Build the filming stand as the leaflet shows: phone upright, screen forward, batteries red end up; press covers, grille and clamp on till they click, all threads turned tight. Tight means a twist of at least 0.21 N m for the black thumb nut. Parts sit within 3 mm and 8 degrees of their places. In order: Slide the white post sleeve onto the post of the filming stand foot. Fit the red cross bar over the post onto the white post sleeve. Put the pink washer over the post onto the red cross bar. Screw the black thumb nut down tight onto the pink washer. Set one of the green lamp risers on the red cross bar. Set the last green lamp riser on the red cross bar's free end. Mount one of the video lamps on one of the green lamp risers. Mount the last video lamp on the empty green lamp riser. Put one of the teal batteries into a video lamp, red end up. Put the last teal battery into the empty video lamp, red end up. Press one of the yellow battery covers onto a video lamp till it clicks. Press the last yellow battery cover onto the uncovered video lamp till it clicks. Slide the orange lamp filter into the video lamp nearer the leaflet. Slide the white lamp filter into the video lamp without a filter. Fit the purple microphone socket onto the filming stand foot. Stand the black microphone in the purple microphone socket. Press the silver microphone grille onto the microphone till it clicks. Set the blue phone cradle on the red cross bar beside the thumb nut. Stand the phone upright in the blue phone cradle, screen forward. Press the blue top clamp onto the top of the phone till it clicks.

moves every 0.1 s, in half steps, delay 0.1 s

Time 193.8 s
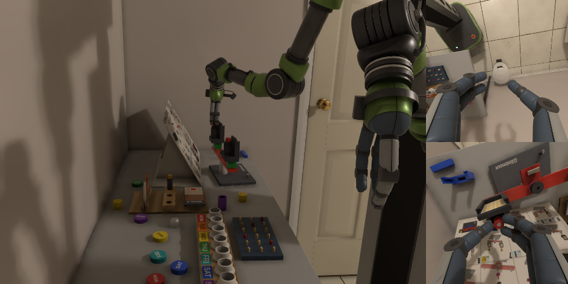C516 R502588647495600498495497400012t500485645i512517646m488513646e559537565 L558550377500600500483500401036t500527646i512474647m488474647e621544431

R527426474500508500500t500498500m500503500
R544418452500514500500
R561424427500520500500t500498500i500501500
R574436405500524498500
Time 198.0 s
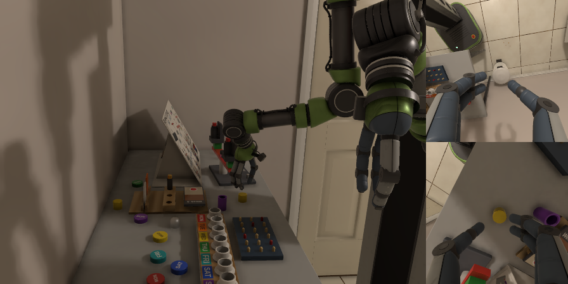C516 R529624561500600500432500427043t500469645i512529646m488530646e598543533 L558550376500600500483500401036t500527646i512474647m488474647e621544431

R502500500
R502508500
R500518500
R500528500
R498536500
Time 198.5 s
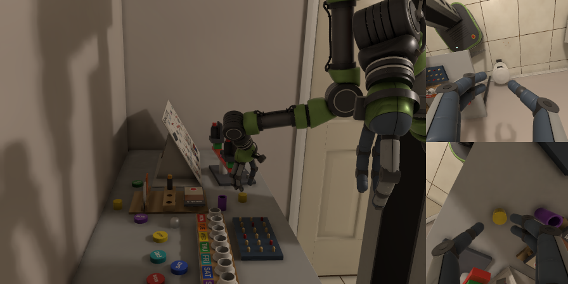C516 R529626561500600500432500427045t500469645i512530646m488531646e598543534 L558550376500600500483500401036t500527646i512474647m488474647e621544431

R500538500
R502536500
R502528500
R502522500
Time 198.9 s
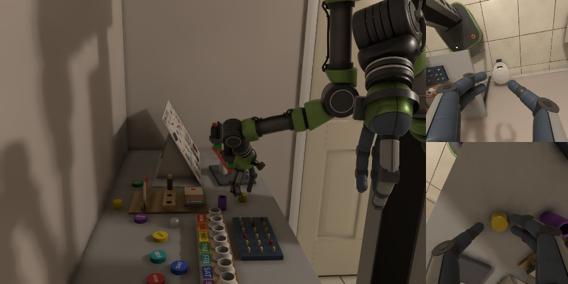C516 R529633561500600500432500427045t500469645i512530646m488531646e595543534 L558550376500600500483500401036t500527646i512474647m488474647e621544431

hold
R502506500
hold
hold
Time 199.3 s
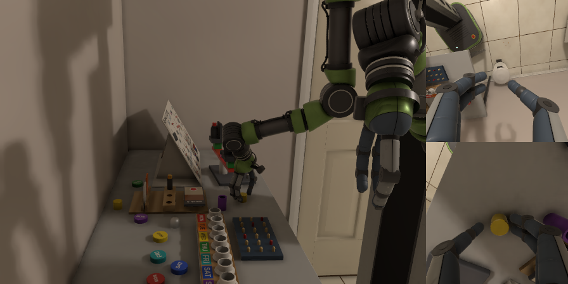C516 R529635561500600500432500427045t500469645i512530646m488531646e594544534 L558550376500600500483500401036t500527646i512474647m488474647e621544431

hold
Rt500505500i500495500m500496500
hold
Rt500505500m500495500
Rt500505500i500496500m500496500
Rt500505500i500496500m500496500
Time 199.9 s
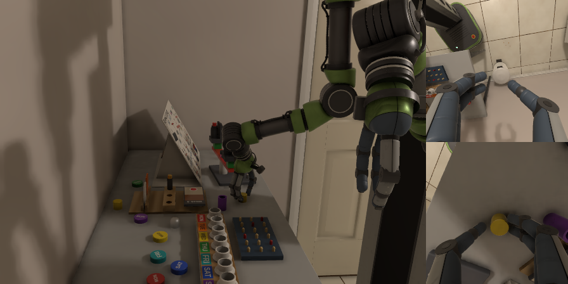C516 R529635561500600500432500427035t500474645i512526646m488527646e594544534 L558550376500600500483500401036t500527646i512474647m488474647e621544431

Rt500505500i500496500m500496500
Rt500505500i500496500m500496500
Rt500505500i500496500m500496500
Rt500502500i500496500m500496500
Rt500506498i500495499m500496499
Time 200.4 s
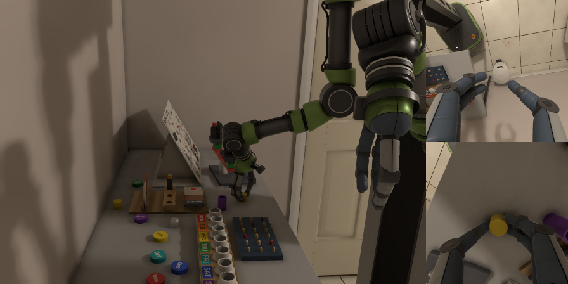C516 R529635561500600500432500427024t500480646i512521647m488522647e594544534 L558550376500600500483500401036t500527646i512474647m488474647e621544431

Rt500521490i500484494m500485494
Rt500533481i500475489m500475489
R502492500t500535478i500471486m500471487
R502478500t500533480i500470486
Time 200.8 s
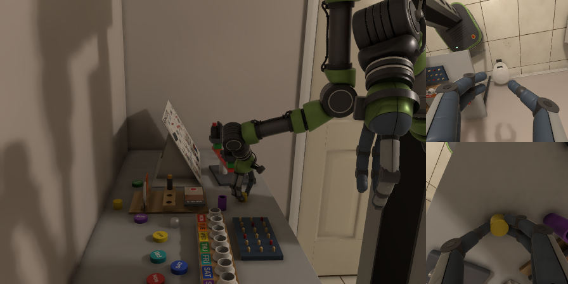C516 R529635561500600500432500427020t500484643i512520646m488521646e594544534 L558550376500600500483500401036t500527646i512474647m488474647e621544431

R502460500t500532481m500470486
R502442502
R499420504500498500500
R499402506500496500500
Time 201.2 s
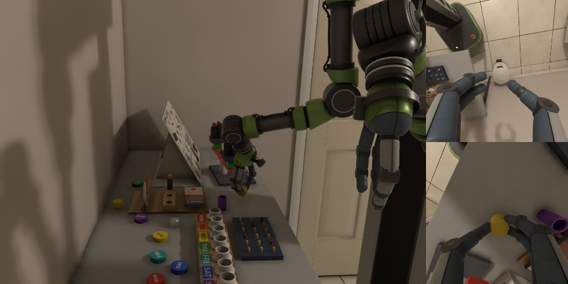C516 R529627561500600500432500427019t500484643i512520646m488521646e597543534 L558550376500600500483500401036t500527646i512474647m488474647e621544431

R496386510500494500500
R493374515498490500500
R488366524498484500500
R484364534498478502500
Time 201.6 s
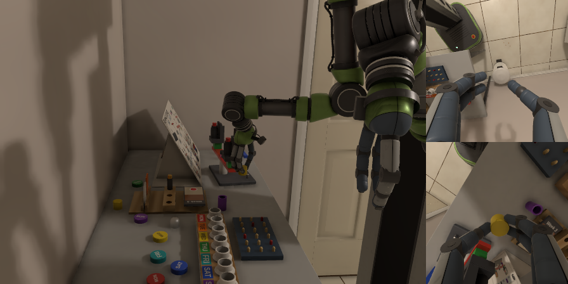C516 R528607563500600500436500423019t500484643i512520646m488521646e601543533 L558550376500600500483500401036t500527646i512474647m488474647e621544431

R478366545498468502500
R472374558498458502500
R466392573496448501500
R460418585496440501500t500531482i500470485
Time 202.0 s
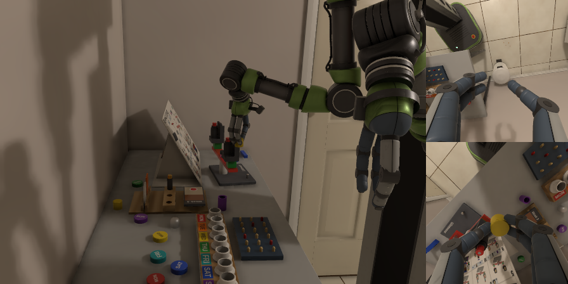C516 R523584571499600498453497412019t500484643i512520646m488521646e598543532 L558550376500600500483500401036t500527646i512474647m488474647e621544431

R460454587496440501500
R463488579498444502500
R474514561498456502500
R484528538498472502500
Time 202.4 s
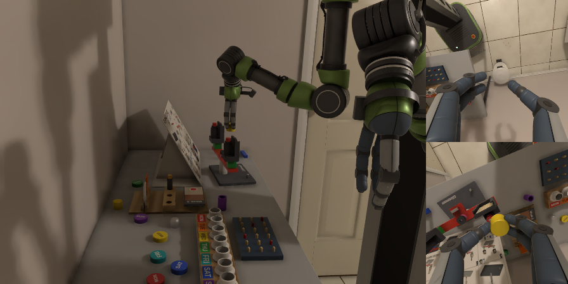C516 R516577585500600494486494401019t500484643i512520646m488521646e589544533 L558550377500600500483500401036t500527646i512474647m488474647e621544431

R493528519500484502500
R499516508
hold
hold
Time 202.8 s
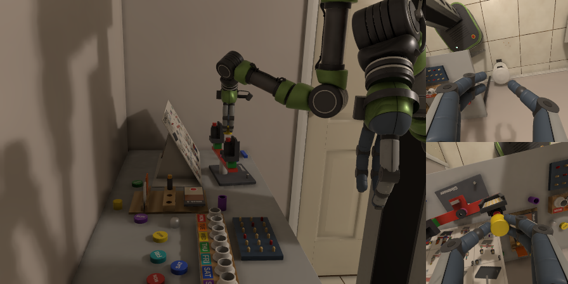C516 R514581589500600493496493400019t500484643i512520646m488521646e587544534 L558550377500600500483500401036t500527646i512474647m488474647e621544431

hold
R502502500
R504504501498500498500
R504506501t500531484i500469485
R504506503496500497500
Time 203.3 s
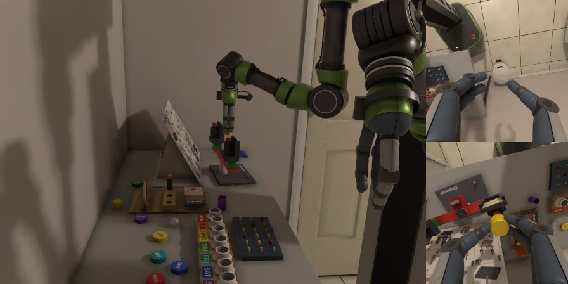C516 R514581589500600493496493400019t500484643i512520646m488521646e587544534 L558550377500600500483500401036t500527646i512474647m488474647e621544431

R504508503
R504510503
R504512501
R504512501
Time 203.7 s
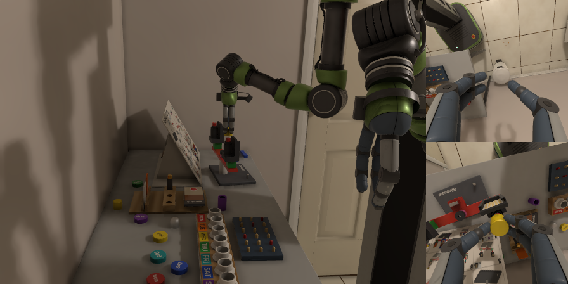C516 R515583589501600492496492400019t500483644i512519646m488520646e587544534 L558550377500600500483500401036t500527646i512474647m488474647e621544431

R502512500
R502512500
R502512500
R502512500
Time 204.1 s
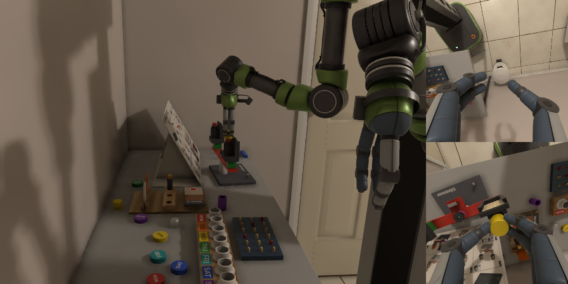C516 R515585589501600492496492400019t500483644i512519646m488520646e587544534 L558550377500600500483500401036t500527646i512474647m488474647e621544431

R502512500
R502512500
R502512500
R502512500
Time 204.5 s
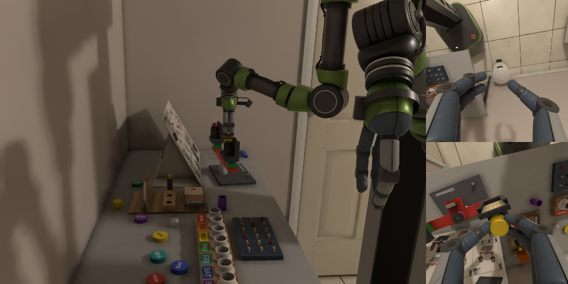C516 R515588589501600492496492400019t500483644i512519646m488520646e587544534 L558550377500600500483500401036t500527646i512474647m488474647e621544431

R502512498
R502512498
R502510500
hold
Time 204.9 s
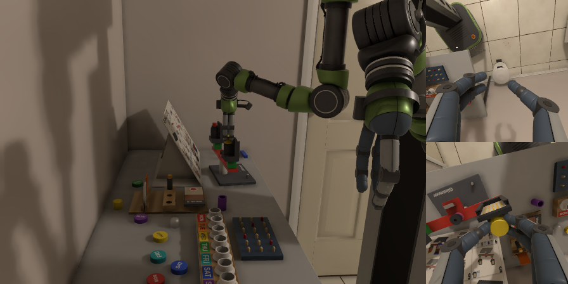C516 R515590589501600492496492400019t500483644i512519646m488520646e588544533 L558550377500600500483500401036t500527646i512474647m488474647e621544431

R504504501
hold
hold
R502508500
R502512500
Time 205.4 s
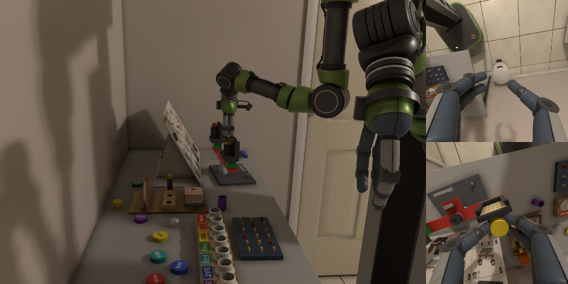C516 R515590589501600492496492400019t500483644i512519646m488520646e588544533 L558550376500600500483500401036t500527646i512474647m488474647e621544431

R502518500
R504522501
R504526501
R504532501t500533480i500472487m500472488
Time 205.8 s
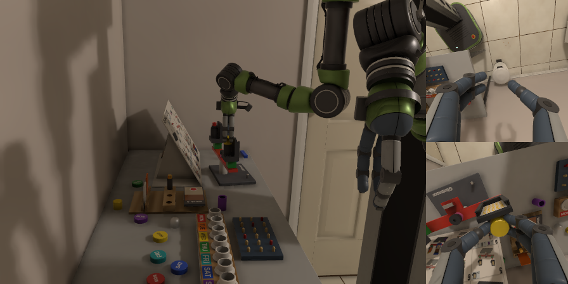C516 R515591589500600492496492400019t500483644i512519646m488520646e588544533 L558550376500600500483500401036t500527646i512474647m488474647e621544431

hold
hold
R504520501
R504510501
